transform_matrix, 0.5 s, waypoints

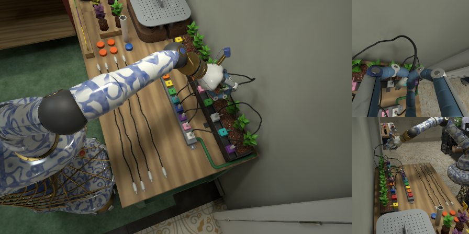R 759 -119 299, 76 -36 -54, -41 -91 4, 0, tips 0 -12 131, 1 2 132, -8 6 131. Base. Camera 379 -404 929, 23 36 -90, 93 -35 9
matrix: 0.506 -0.408 0.760 0.759 -0.192 -0.912 -0.363 -0.119 0.841 0.038 -0.540 0.299; gripper: 0.000; thumb: 0.000 -0.012 0.131; index: 0.001 0.002 0.132; middle: -0.008 0.006 0.131
base: 0.000 0.000 0.000

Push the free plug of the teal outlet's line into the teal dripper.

matrix: 0.452 -0.326 0.830 0.780 -0.115 -0.944 -0.308 -0.206 0.884 0.043 -0.465 0.214; gripper: 0.015; thumb: 0.000 0.007 0.116; index: -0.023 -0.013 0.104; middle: 0.013 -0.007 0.108
